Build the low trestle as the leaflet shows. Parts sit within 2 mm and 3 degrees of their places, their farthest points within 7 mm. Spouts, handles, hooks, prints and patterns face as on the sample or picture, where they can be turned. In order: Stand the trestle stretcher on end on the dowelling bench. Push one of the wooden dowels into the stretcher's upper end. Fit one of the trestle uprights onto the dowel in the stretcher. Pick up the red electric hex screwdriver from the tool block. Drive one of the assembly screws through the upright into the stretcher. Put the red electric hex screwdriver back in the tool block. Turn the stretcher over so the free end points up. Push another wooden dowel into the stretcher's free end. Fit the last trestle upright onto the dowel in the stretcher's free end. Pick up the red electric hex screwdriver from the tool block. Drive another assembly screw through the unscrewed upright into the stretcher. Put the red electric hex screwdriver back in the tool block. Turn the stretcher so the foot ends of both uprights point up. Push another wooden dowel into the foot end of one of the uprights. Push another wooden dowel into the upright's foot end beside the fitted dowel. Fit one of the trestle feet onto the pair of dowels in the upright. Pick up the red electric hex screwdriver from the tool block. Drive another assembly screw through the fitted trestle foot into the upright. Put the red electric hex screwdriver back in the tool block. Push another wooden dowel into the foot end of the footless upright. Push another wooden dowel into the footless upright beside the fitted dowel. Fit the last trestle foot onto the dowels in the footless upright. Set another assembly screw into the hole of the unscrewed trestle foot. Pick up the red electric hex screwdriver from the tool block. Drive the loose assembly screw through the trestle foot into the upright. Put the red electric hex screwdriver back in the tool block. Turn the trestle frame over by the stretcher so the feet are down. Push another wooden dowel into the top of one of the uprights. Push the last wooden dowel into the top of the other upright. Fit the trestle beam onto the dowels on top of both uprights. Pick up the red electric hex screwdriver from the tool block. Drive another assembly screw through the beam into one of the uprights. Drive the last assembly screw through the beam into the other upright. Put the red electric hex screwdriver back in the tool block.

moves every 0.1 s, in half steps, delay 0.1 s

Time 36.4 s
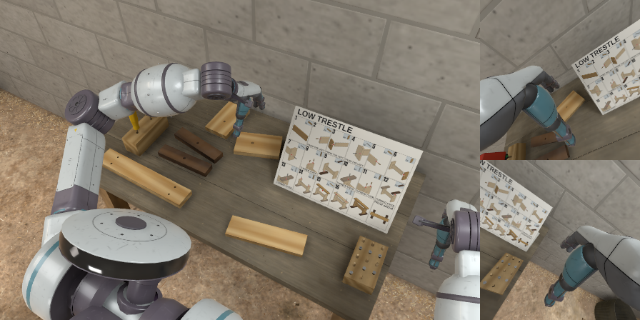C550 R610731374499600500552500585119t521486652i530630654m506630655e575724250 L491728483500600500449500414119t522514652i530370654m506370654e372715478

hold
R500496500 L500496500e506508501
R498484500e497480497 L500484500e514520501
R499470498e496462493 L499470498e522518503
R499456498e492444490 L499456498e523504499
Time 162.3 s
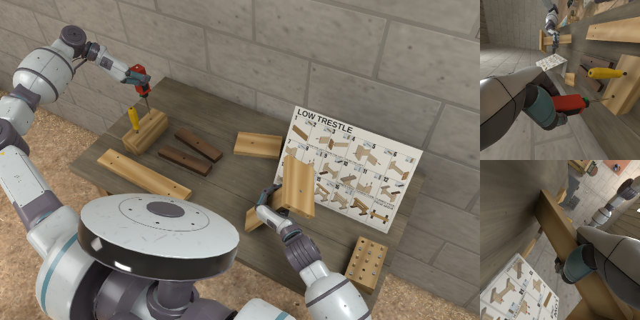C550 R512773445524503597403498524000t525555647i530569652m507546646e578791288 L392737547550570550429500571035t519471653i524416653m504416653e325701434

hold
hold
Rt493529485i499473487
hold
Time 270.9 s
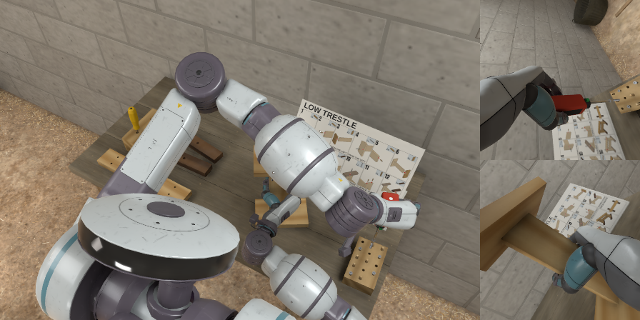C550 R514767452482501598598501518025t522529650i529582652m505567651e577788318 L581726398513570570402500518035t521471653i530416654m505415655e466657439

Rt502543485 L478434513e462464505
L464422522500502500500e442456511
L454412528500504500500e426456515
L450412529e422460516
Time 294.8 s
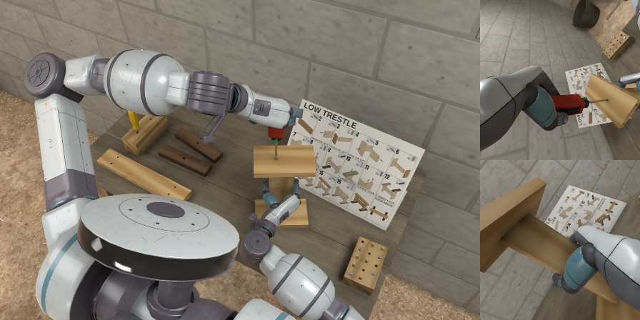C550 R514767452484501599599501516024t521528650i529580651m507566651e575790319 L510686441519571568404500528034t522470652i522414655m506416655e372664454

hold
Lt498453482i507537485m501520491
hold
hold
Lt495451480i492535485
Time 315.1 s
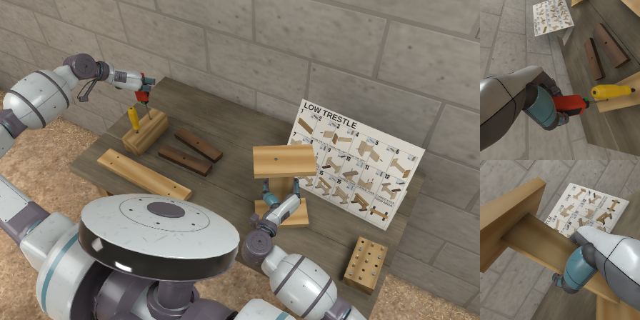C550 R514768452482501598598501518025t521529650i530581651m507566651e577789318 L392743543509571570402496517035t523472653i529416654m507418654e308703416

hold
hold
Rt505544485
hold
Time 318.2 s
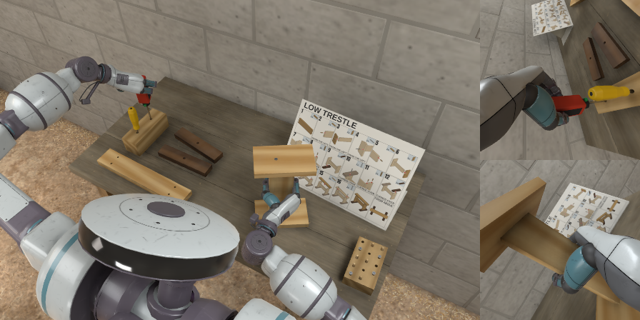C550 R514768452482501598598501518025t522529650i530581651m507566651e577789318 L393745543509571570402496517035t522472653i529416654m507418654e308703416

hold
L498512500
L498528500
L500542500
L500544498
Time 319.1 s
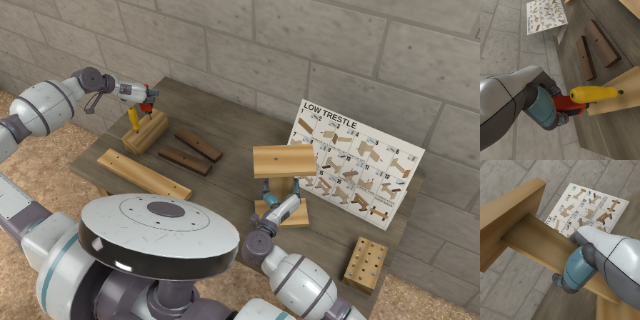C550 R514768452482501598598501518025t522529650i530581651m507566651e577789318 L393758543510571570402496517035t522472653i529416654m507418654e308704416

Lt501485497i500509498m500504499
L500502500t501500500i500499500m500499500
Lt500501500
L499500498
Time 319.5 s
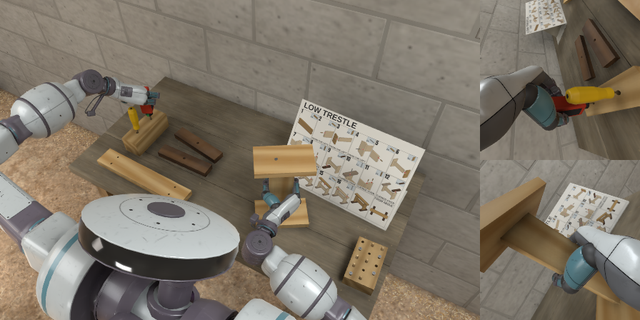C550 R514768452482501598598501518025t522529650i530581651m507566651e577789318 L393759543509571570402496517039t522474654i529414654m507416654e309704416

Lt500500499i500499500m500499500
Lt500502500i500498500m500497500
Lt500505500i500493500m500493500
Lt500506500i501490500m499490500
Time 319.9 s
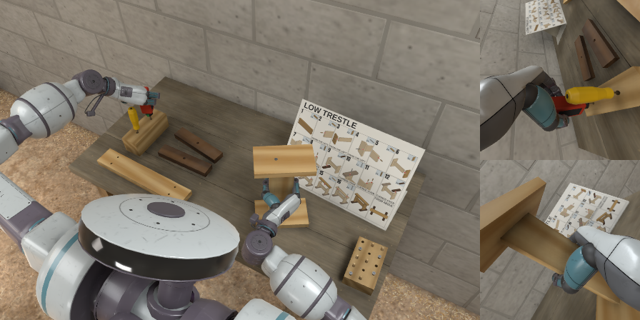C550 R514768452482501598598501518025t522529650i530581651m507566651e577789318 L393759543509571570402496517048t522478653i529409655m507411654e308704416

Li501491500m499491500
Li501496500
Lt499500500
Li500501500
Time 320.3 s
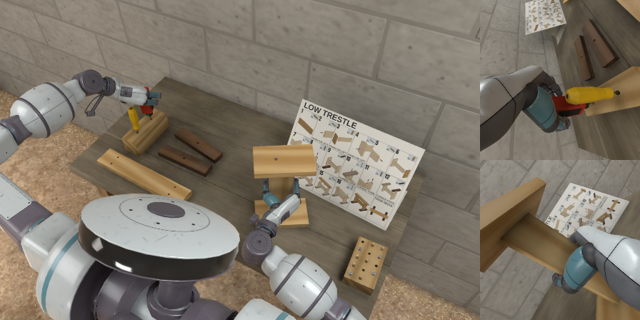C550 R514768452482501598598501518025t522529650i530581651m507566651e577789318 L393759543509571570402496517057t521481653i530404655m506404654e308704416

Lt500499500
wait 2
L499488494
L497474485
L496458472
L496446466
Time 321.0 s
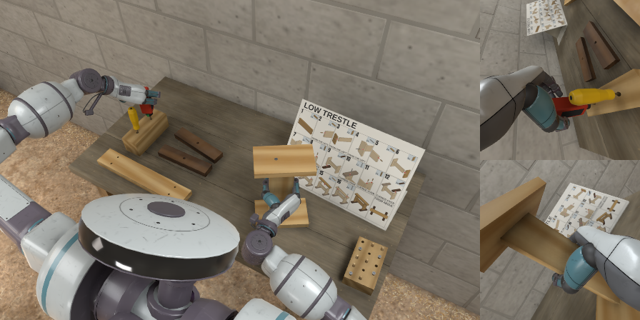C550 R514768452482501598598501518025t522529650i530581651m507566651e577789318 L392754540509571570402496517057t521481653i530404655m506404654e307703413

L494442464
L496448466
L496460474
L498474483
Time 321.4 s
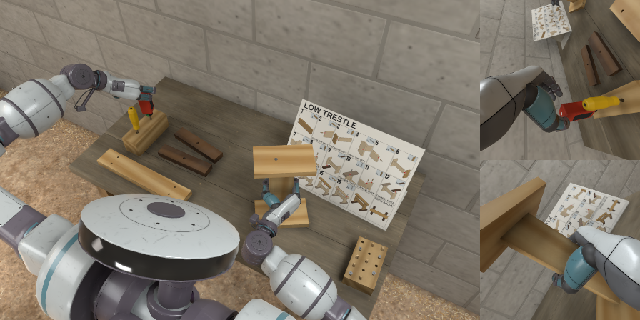C550 R514768452482501598598501518025t522529650i530581651m507566651e577789318 L391742532509571570402496517057t521481653i530404655m506404654e303701408

L499488494
L500496498
L500500500
hold
R500496500
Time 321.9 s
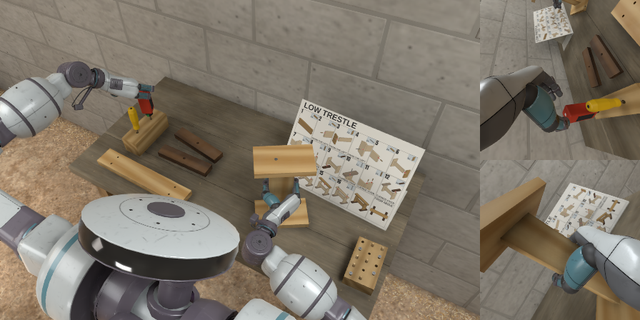C550 R514768452482501598598501518025t522529650i530581651m507566651e577789318 L391741532509571570402496517057t521481653i530404655m506404654e302701407

R500480500500500500500
R500464500501502502500
R500458498503506513500
R502462499502508525500
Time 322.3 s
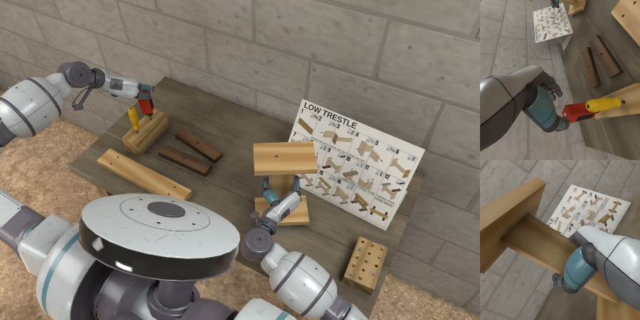C550 R514761452484498599598508516025t521529650i530581651m507567651e575789320 L391741532509571570402496517057t521481653i530404655m506404654e302701407

R504466499501508531500e474516523
R504472499500510533500e472516524
R504478499500510535500e464520522
R504484501500510535500e460522519
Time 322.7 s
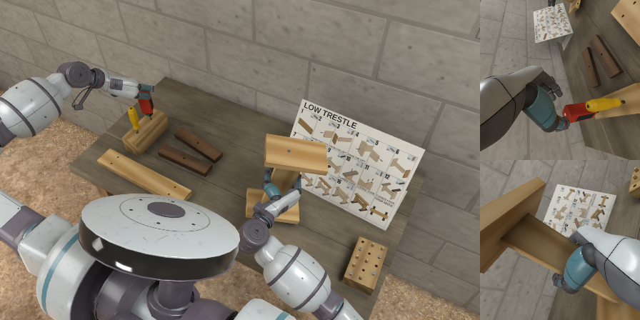C550 R516756452491494599595530510025t521529649i530581651m507567651e569793324 L391741532509571570402496517057t521481653i530404655m506404654e302701407

R504490501502512533500e460524519
R504494499503512532500
R504500499502510533500
R504500499504510534500
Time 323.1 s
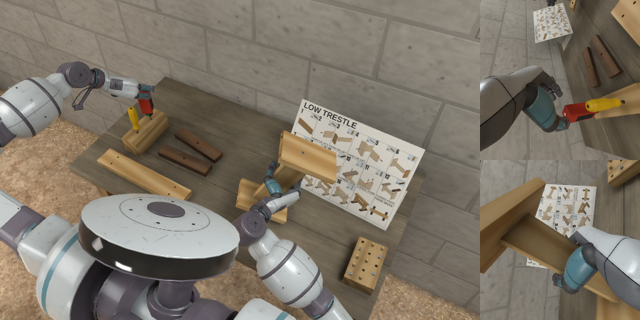C550 R517755452501490599585553505025t521529649i530581651m507567651e560799326 L391741532509571570402496517057t521481653i530404655m506404654e303701407

R504502499504510534500
R504506499505512532500e460522505
R504508499505512532500
R504510499505510532500
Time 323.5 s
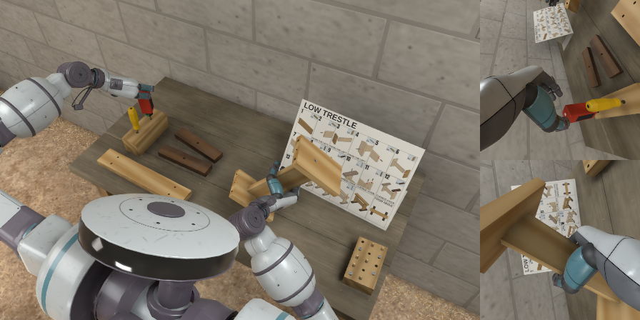C550 R519756452512487598569572501025t521529649i530581651m507567651e551804327 L391741532509571570402496517057t521481653i530404655m506404654e302701407

R505512497506510534500
R505516497507510532500e459524492
R505518497509510533500e461522491
R504520499509510533500e460522488
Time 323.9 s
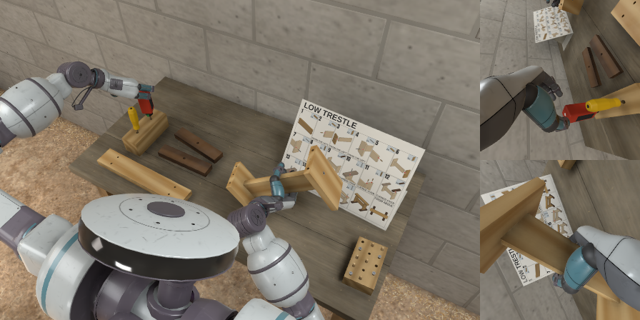C550 R520760451523484596549587503025t521529649i530581651m507567651e541809325 L391741532509571570402496517057t521481653i530404655m506404654e302701407

R502526499509510533500e459522484
R502530499509512531500e459522482
R505536497511512531500e459522474
R505540497511510531500
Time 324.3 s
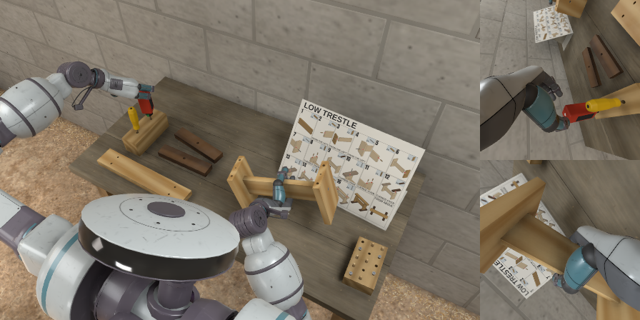C550 R522767451534483592527596508025t521529649i530581651m507567651e532814320 L391741532509571570402496517057t521481653i530404655m506404654e302701407

R505540497511508531500
R503538497510508527500
R502538499506506518500
R500536500502504509500e491508479
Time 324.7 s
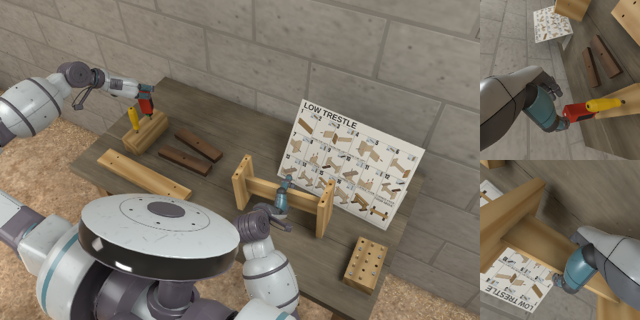C550 R523776450543483589509599515025t521529649i530581651m507567651e524818313 L391741532509571570402496517057t521481653i530404655m506404654e302701407

R500530500499500504500
R500520498
R500508498
hold
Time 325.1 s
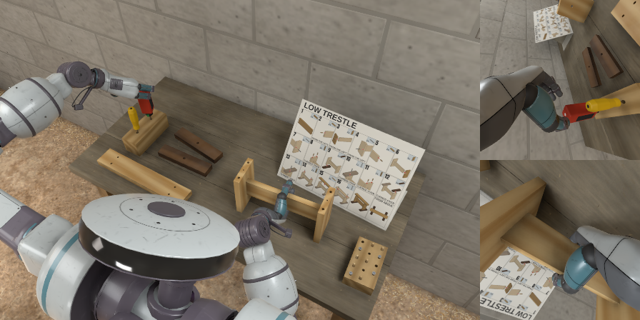C550 R523780450543483589507599515025t522529650i530581651m507567651e524818310 L391741532509571570402496517057t521481653i530404655m506404654e303701407

hold
R500500500
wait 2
Lt500501500i500498500m500501500
Lt500508502i498490502m500512496
Lt500519501i495479501m501531476
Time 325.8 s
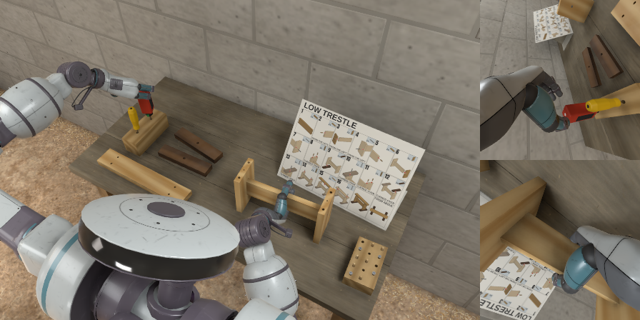C550 R523781450543484589506599515025t522529650i530581651m507567651e524818310 L391741532509571570402496517057t521481653i530402655m506404654e302701407

Lt500527499i493474499m502539452
Lt500524497i494479496m502525453
Lm501510470
Lm501501486
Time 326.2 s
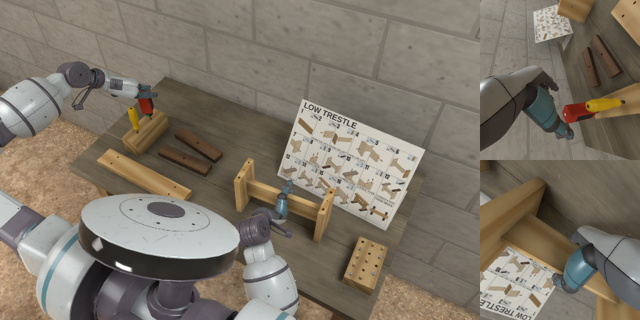C550 R523781450543484589506599515025t522529650i530581651m507567651e524818310 L391741532509571570402496517080t521510653i522375654m508445604e302701407

Lm500501493
Lt500501500m500500495
hold
hold
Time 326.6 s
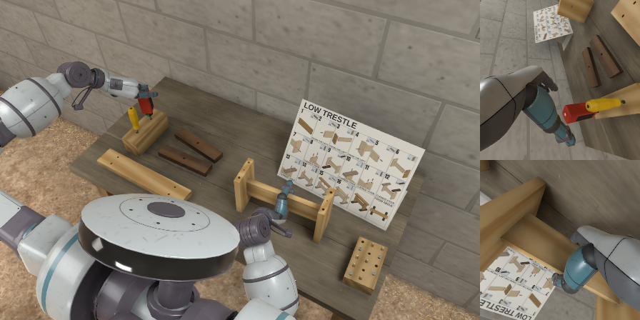C550 R523781450543484589506599515025t522529650i530581651m507567651e524818310 L391741532509571570402496517083t521514652i522376655m508445593e302701407

hold
L518488500500502500500t500499500i499500500
L541476502498506500500t500496501i499504500
R500500500 L566466499496508501500t500493501i500507500
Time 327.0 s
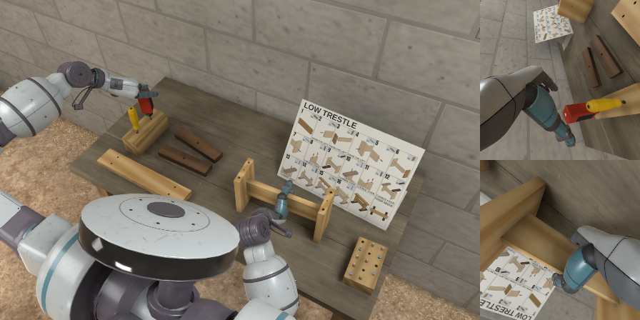C550 R523781450543484589506599515025t522529650i530581651m507567651e524818310 L394739532510571570402496519081t521513652i521377655m508445593e304701409

L585460496494510501500t500491501i500509500
L595460488494512501500t500490501i500509500
L597464480494512501500t500490500i500510500
L597468472494512501500t500489500i500510498
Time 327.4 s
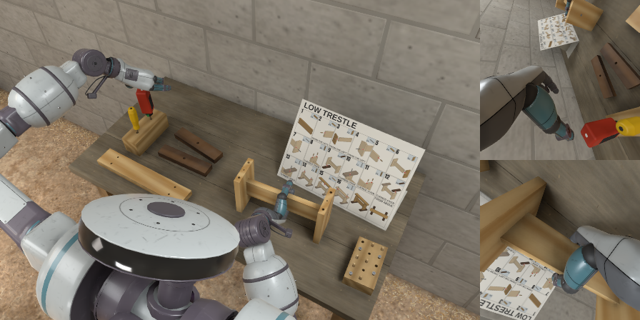C550 R523781450544484589506599515025t522529650i530581651m507567651e524818310 L415730529516575565404497528062t521500654i521390655m508445593e312703420

L597474464494512501500t500489500i500510493
L595482455494512501500t500491498i501509487e532496539
L593488446494512501500t501490493i503509484e531492534
L590490441494512501500t502489485i503508487
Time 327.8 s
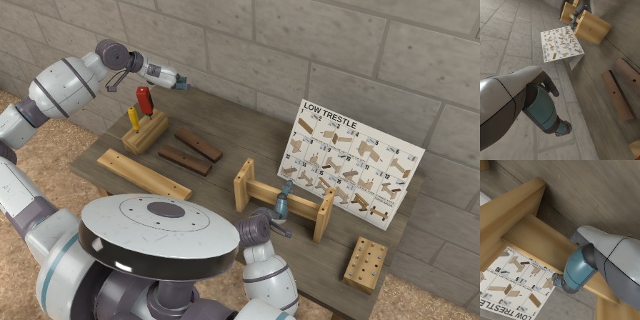C550 R523781450543484589506599515025t522529650i530581651m507567651e524818310 L436726520521578559407497536041t522486651i523405641m508445593e319702429

L589498439494512501500t502490482i502509494
L587500437494512501500t501492487i501509498
L587500437494512501500t500493494i501510500
L587500437494512501500t500491498i501511500e543496537
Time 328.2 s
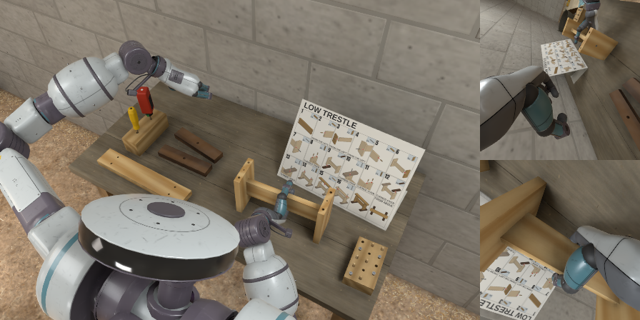C550 R523781450543484589506599515025t522529650i530581651m507567651e524818310 L454726507524580555410498543024t524475634i525415635m508445593e327703436

L586500434494514501500t500492499i500505500e543494535
L585498436494512501500t500494500i500505500e550498539
L587498437494512501500t500493500i500502500e554498540
L587502437493512502500t500494500i500501500e560496541
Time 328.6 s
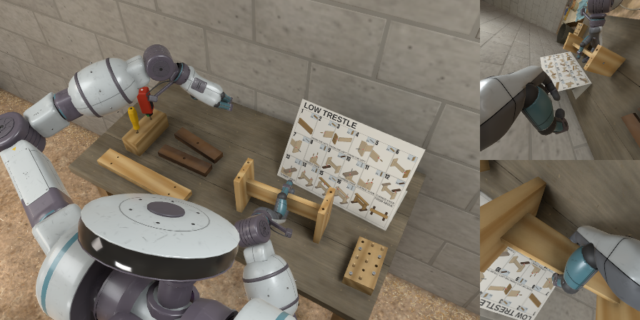C550 R523781450543484589507599515025t522528650i530581651m507566651e524819310 L473726493528583549414499551011t524466633i526423635m508446593e337702445

L587496437494512501500t500501499i500503499m500500499e561496539
L588500435494512501500t500502500i500501500m500500501e563496538
L587500437494512501500t500499500m500500501
L587500437494512501500
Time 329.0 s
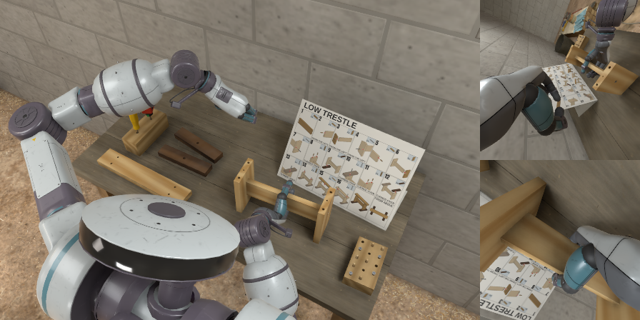C550 R523781450543484589507599515025t522529650i530581651m507566651e524818310 L495725477531585541419501559008t524464633i527425635m508446593e352701453

L588502435493512502500t500496500e580494536
L588498435493512502500t500499499i500501499m500500499e578492533
L587498437493512502500t501497499i501503498m500500497e583494530
L585500436495512503500t500498500i500499500m501500500e588496527
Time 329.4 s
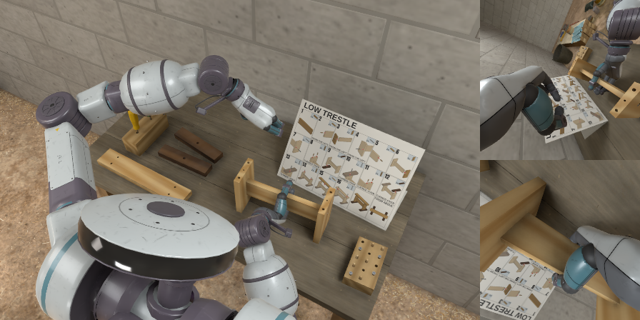C550 R523781450543484589506599514025t522529650i530581651m507566651e524819310 L514726463532588534425502566004t524460632i527426634m508446592e370700461

L587498437496512501500t500499500i500501500e587490523
L588502435495512503500t500499501i500498501m500500502
L587498437495512503500i500499501
L587500437493512502500e600496512
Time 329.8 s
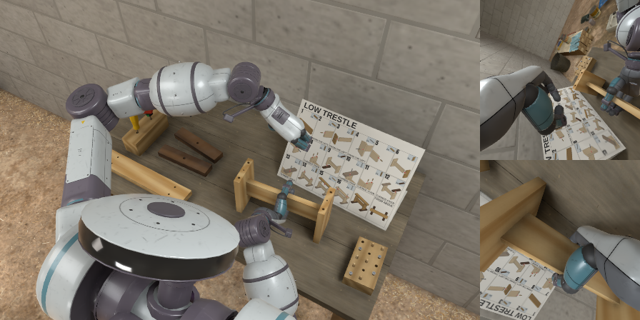C550 R523781450543484589506599515025t522529650i530581651m507566651e524818310 L531726451533590529430502572003t524459633i527425635m509446593e391698465

L588502435494512501500e597494507
L586504434496512501500e598500503
L584510434495512503500e597502499
L578524432495512503500e596510494
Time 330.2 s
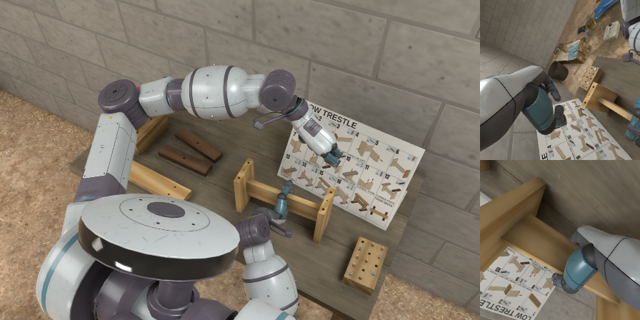C550 R523781450543484589506599515025t522529650i530581651m507566651e524818310 L550727436533592522437504578003t524458633i527425636m509446593e413697466

L572538431495512503500e591518491
L561554432495512503500e577528490
L552564436495514503500e569534488
L539576439495514503500e559544487
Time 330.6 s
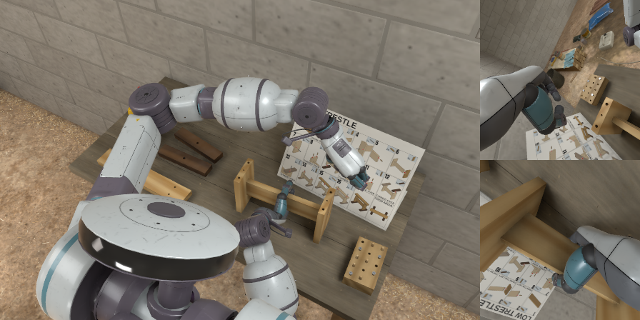C550 R523781450543484589506599515025t522529650i530581651m507566651e524818310 L565736421532594515445505583003t524458633i527425636m509446593e431703463

L530586442495512505500e546550488
L523590446495512503500e540552487
L518592449495512503500e534554486
Rt503543485 L515594448495512503500e535556484
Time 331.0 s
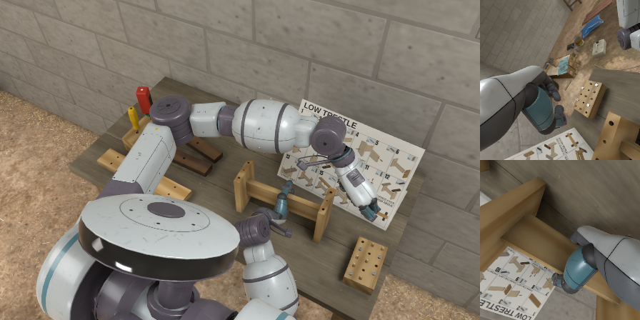C550 R523781450543484589506599515025t522529650i530581651m507566651e524818310 L571755408530595509453506588003t524458633i527425636m509446593e441714460

L516592448495510503500e535556482
L515594456497508503500e531556481
L510588465497508503500e525552481
L504572482e509542488
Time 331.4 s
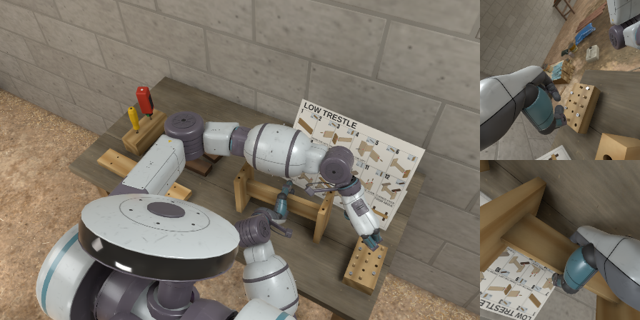C550 R523781450543484589506599515025t522529650i530581651m507566651e524818310 L575778397527596503460508591003t524458633i527425636m509446593e448726456

L501548494e504528493
L500522500
L498508500
hold
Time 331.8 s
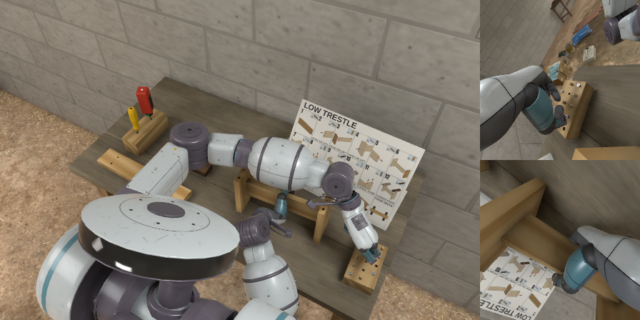C550 R523781450543484589506599515025t522529650i530581651m507566651e524818310 L575785396527596503460508591003t524458633i527425636m509446593e448730455

hold
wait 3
L495514497
L489528493
L489534495
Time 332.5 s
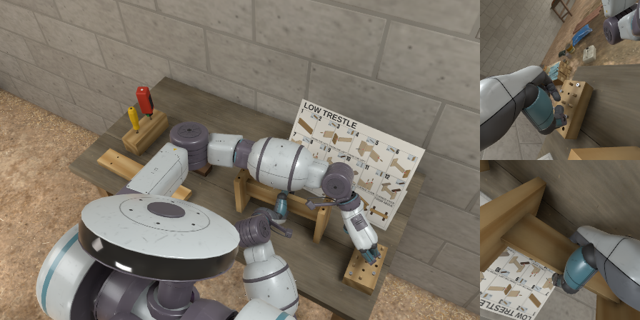C550 R523781450543484589506599515025t522529650i530581651m507566651e524818310 L574787396527596503460508591003t524458633i527425636m509446593e447732455

L494530499
L499526498
L500518498
hold
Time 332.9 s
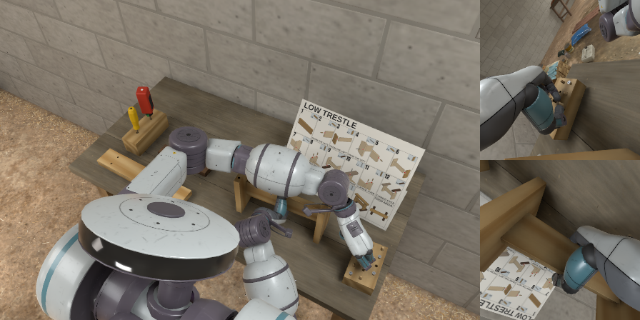C550 R523781450543484589506599515025t522529650i530581651m507566651e524818310 L573793395527596503460508591003t524458633i527425636m509446593e446735455

L500504500
Lt500501500
hold
Li499500500
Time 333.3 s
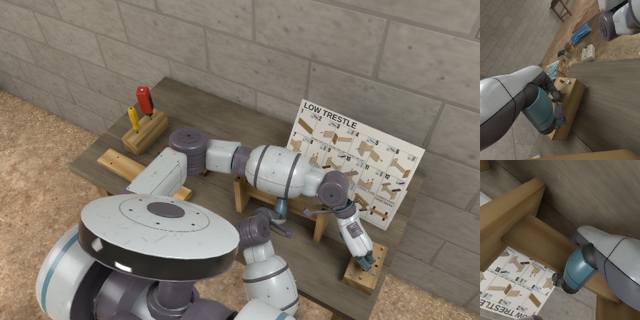C550 R523781450543484589506599515025t522529650i530581651m507566651e524818310 L573793395527596503460508591003t524459633i527425635m509446593e446735455

hold
Lt500501501
L500500500
L502498500t500499501i500501500
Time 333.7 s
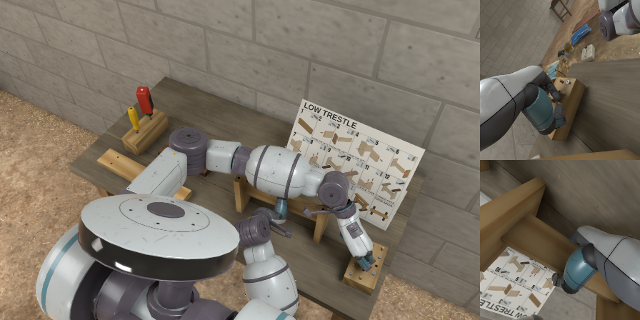C550 R523781450543484589506599515025t522529650i530581651m507566651e524818310 L573793395527596503460508591003t524459633i527425635m509446593e446735455

Lt500496500i501505500
Lt500495500
Lt500496500i501505500
Lt500497500i499500500
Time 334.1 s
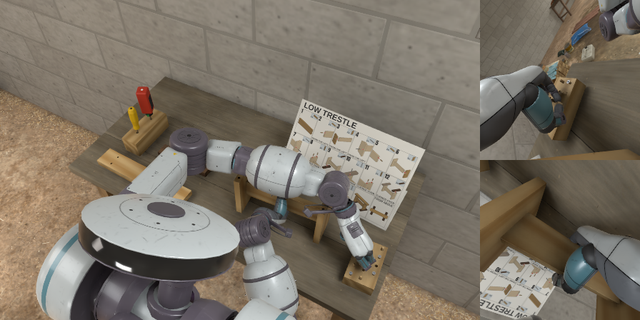C550 R523781450543484589506599515025t522529650i530581651m507566651e524818310 L573793395527596503460508591000t524454633i527429636m509446593e446735455

Lt500501499i500501499m500500499
Lt500499498i500503498m500500497
Li501504498m500501496
Lt500499500i500502500m500500496
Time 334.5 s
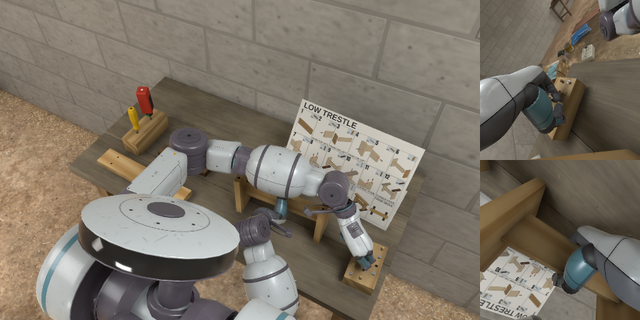C550 R523781450543484589506599515025t522529650i530581651m507566651e524818310 L573793395527596503460508591000t524455632i527430635m509446590e446735455

Lm500500496
Lt500498500m500500496
Li500502499m500500496
Lt501497499
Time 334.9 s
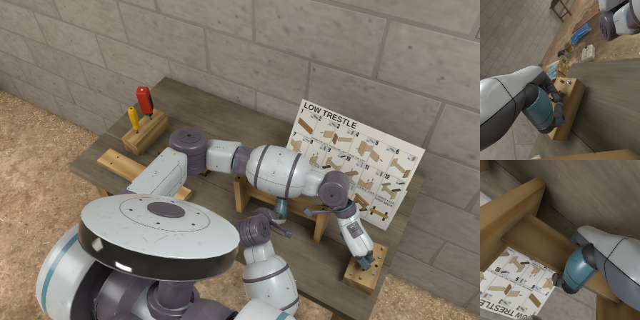C550 R523781450543484589506599515025t522529650i530581651m507566651e524818310 L573793395527596503460508591000t524455633i527430635m509446585e446735455

hold
hold
L500488500e499486504
L500476500t500498499
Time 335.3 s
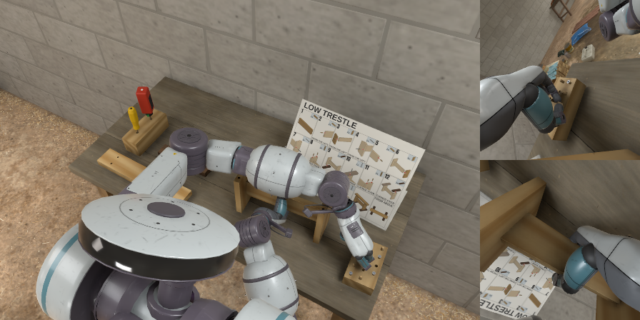C550 R523781450543484589506599515025t522529650i530581651m507566651e524818310 L573792395527596503460508591000t524455633i527430635m509446584e446734455

L500470500m500500501
L499476498
hold
L500496500
